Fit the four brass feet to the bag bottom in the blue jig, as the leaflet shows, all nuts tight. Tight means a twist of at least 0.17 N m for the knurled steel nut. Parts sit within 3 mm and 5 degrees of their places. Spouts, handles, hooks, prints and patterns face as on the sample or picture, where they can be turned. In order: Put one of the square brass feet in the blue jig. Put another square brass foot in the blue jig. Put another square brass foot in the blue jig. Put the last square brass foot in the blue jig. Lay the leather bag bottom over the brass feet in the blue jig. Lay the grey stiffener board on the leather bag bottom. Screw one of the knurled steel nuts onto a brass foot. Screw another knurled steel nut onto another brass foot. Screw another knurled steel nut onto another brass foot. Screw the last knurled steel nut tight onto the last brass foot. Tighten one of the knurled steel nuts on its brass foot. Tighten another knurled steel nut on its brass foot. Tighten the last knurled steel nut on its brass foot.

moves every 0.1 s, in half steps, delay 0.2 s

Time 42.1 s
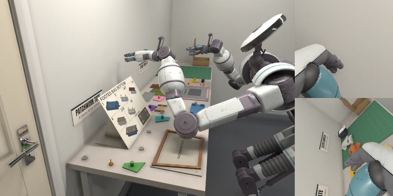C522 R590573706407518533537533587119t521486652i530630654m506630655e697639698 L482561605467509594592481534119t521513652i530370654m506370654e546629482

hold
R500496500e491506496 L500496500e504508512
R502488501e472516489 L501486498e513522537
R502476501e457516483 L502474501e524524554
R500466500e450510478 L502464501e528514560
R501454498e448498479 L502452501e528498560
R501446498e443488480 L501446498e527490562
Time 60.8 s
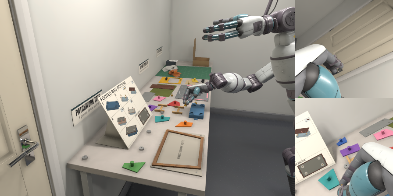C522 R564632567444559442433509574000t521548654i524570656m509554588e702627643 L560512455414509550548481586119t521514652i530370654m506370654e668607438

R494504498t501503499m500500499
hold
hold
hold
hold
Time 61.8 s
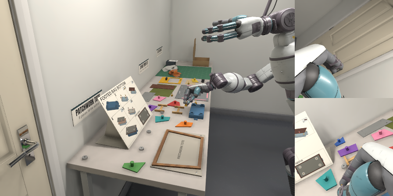C522 R564633568444560442433509574000t521549653i524570656m509554587e704627644 L559513456414510550548481586119t521514652i530370654m506370654e669607440

R534504518500490500500
R553510529500482500500
R565518536500478500500e558474581
R557526531500482500500
R536530518498488499500
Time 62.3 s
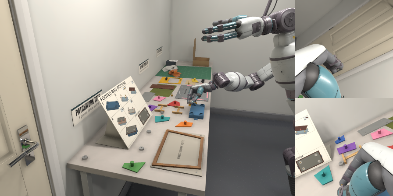C522 R573634572449560438427509568000t521549653i524570656m509554587e710626651 L559513456414509550548481586119t521514652i530370654m506370654e669607440

R517522507
hold
hold
hold
R492504488
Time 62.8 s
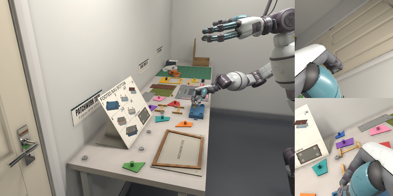C522 R580639575454560434423510563000t521549653i524570656m509554587e719623660 L559513456414509550548481586119t521514652i530370654m506370654e669607440

R482508476
R477510465
R476508467
R481510473502498501500
R488512482e485502488
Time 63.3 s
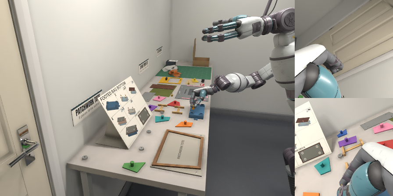C522 R576640570454560434423510562000t521549653i524570656m509554587e716625656 L559513456414510550548481586119t521514652i530370654m506370654e669607440

R495512491500500500500
R499512497
R500510500
R500512500
R499512502
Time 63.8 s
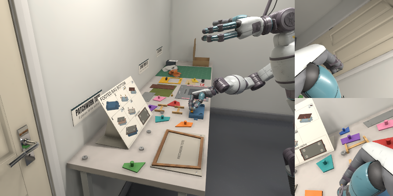C522 R574644567455560434422509562000t521549653i524570656m509554587e713626652 L559513456414509550548481586119t521514652i530370654m506370654e669607440

R499512502
hold
hold
hold
Rt500501500i500499500
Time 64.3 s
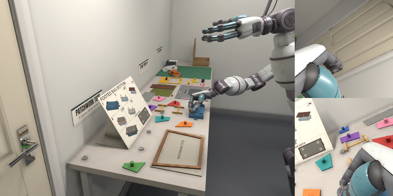C522 R574646567455560434422509562000t521549653i524570656m509554587e714627652 L559513456414509550548481586119t521514652i530370654m506370654e669607440

Rt500499500i500499500
Ri500501500
hold
Rt500499500i500502500
hold
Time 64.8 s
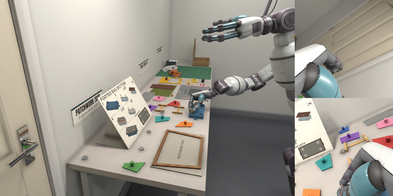C522 R574646567455560434422509562000t521547654i524571656m509554587e714627652 L559513456414509550548481586119t521514652i530370654m506370654e669607440

Rt500495500i499505500
Rt500492500i499507500m500500503
Ri499505499m500500504
Rm500500503
Rm500500502
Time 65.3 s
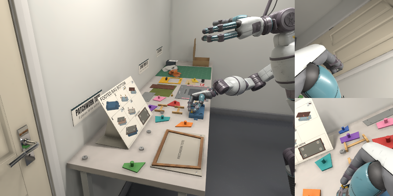C522 R574646567455560434422509562004t521541654i523577656m509554589e714627652 L559513456414509550548481586119t521514652i530370654m506370654e669607440

Rm500500502
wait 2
R504496506
R513488516
R519482527
R522480532500502500500e519484533
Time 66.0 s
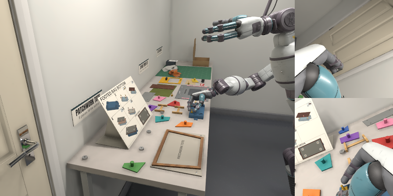C522 R574645568455560434422509562007t521539654i523578655m509554592e714627652 L559513456414509550548481586119t521514652i530370654m506370654e669607440

R526482538500506500500
R532484549500512500500
R543490564501522498500
R553488583503532497500e560506523
R562488593503540497500e562508522
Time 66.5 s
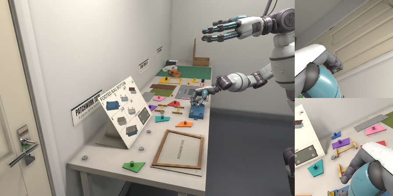C522 R581641579450560437427509567007t521539654i523578655m509554592e720625659 L559513456414510550548481586119t521514652i530370654m506370654e669607440

R564490600503546497500e562508518
R566498599502548494500e559512508
R564500600502546494500e556510505
R561510595502544494500e550510505
R554516588503540497500e544508502
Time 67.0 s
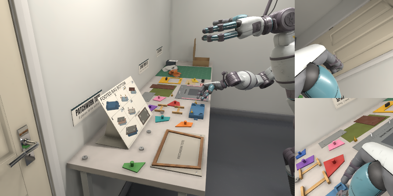C522 R597638605433563460457510590007t521539654i523578655m509554593e737627664 L559513456414509550548481586119t521514652i530370654m506370654e669607440

R543518571503532497500e534506501
R530520550501522496500e528504500
R518520531501512498500e517502500
R508512514
hold
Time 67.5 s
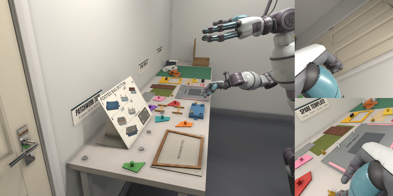C522 R608642624427565480483510598007t521539654i523578655m509554593e748628666 L559513456414509550548481586119t521514652i530370654m506370654e669607440

hold
hold
R486506499501494498500
R470514499501490498500
R460520499500486500500
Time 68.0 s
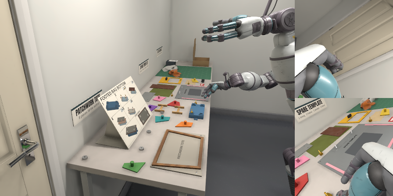C522 R608644625426565481483509598007t521539654i523578655m509554593e749628666 L559513456414509550548481586119t521514652i530370654m506370654e669607440

R458524497500484500500
R464520494500488500500e480494503
R471516493500492500500e479498498
R475514492e482504491
R477512493e484508487
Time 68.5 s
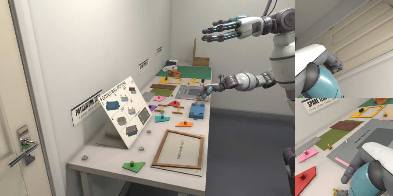C522 R599649624430566474473509596007t521539654i523578655m509554593e745627666 L559513456414510550548481586119t521514652i530370654m506370654e669607440

R478512491e484508485
R481514493e486508486
R487506495e490504492
hold
hold
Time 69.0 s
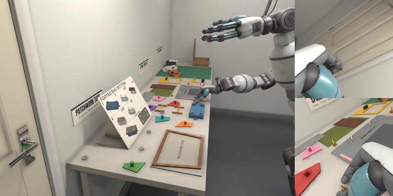C522 R593652622430566473471509595007t521539654i523578655m509554593e740628663 L559513456414509550548481586119t521514652i530370654m506370654e669607440

hold
R502500501t500505500i500497500
R503500499t500506500i500495500
Rt500506500
Rt500506500i501495500
Rt500505500i501495500
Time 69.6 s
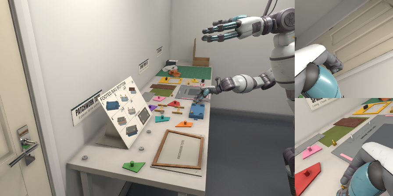C522 R593652621430566473471509595001t521543654i524574655m509554593e740629663 L559513456414509550548481586119t521514652i530370654m506370654e669607440

Rt500506500i501495500
Ri500495500
R500498500t500503499i500497499m500500499
R500490500m500500497
R500480500m500500496
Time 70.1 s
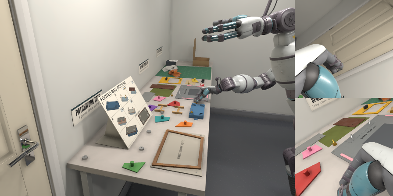C522 R593652621430566473471509595000t521548654i524570656m509554592e740629663 L559513456414509550548481586119t521514652i530370654m506370654e669607440

R501470498500502500500
R501462492500504500500
R503448475500510500500e474506483
R506440457500520500500e456520459
R511454427500534500500e439544414
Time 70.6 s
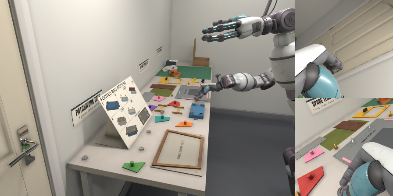C522 R593645621429566474473509596000t521549654i524570655m509554589e739629663 L559513456414509550548481586119t521514652i530370654m506370654e669607440

R514482409501544498500e431558376
R511504418503538499500e445548388
R506516446502524501500m500500499e469528426
R503516475
R502506494500504500500
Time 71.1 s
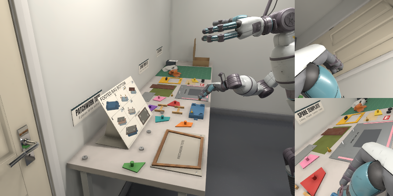C522 R596638604425566495502509600000t521548654i524570655m509554588e725638642 L559513455414510550548481586119t521514652i530370654m506370654e669607440

hold
hold
hold
hold
R483502500
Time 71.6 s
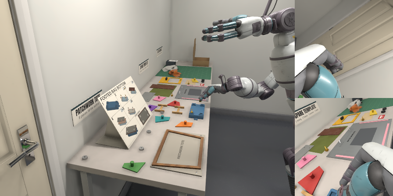C522 R596640602424565498505509599000t521548654i524570655m509554588e724640638 L559513456414509550548481586119t521514652i530370654m506370654e669607440

R468504500
R458504498
R458506497e469494490
R465506497e474492494
R474508501
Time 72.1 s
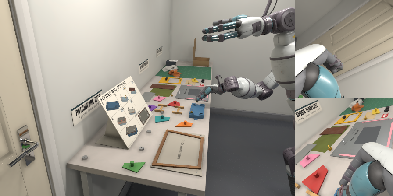C522 R590640602425566498505509599000t521548654i524570655m509554588e721640635 L559513456414510550548481586119t521514652i530370654m506370654e669607440

R485508500
R496512500
R501510498
R500512500
R500512500
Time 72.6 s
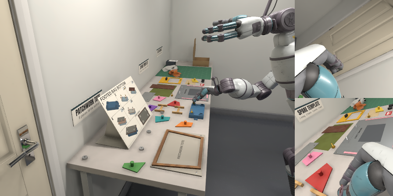C522 R585643602425566498505509600000t521548654i524570655m509554588e717639634 L559513456414509550548481586119t521514652i530370654m506370654e669607440

R500512500498500499500
R500508500
hold
hold
Rt501501499i500499499
